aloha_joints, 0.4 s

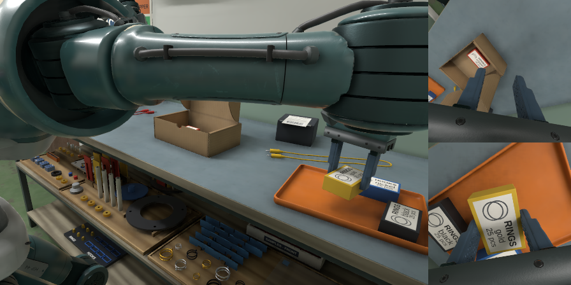R joints 104 77 -106 92 -87 87 -154, 435 -466 71, 1 1 -100, 18 98 1, 54. L joints 119 53 -98 82 123 -96 -16, 486 263 271, 1 -34 -94, 76 61 -21, 40. Torso joints 320. Base. Camera -111 -560 307, 73 59 -34, 64 -77 4
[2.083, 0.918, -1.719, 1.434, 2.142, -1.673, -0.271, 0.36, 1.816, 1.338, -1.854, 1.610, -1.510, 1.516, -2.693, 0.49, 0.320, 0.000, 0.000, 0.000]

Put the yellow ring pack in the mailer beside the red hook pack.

[2.085, 0.917, -1.719, 1.433, 2.142, -1.675, -0.271, 0.36, 1.913, 1.218, -1.840, 1.806, -1.441, 1.589, -2.427, 0.41, 0.320, 0.000, 0.000, 0.000]
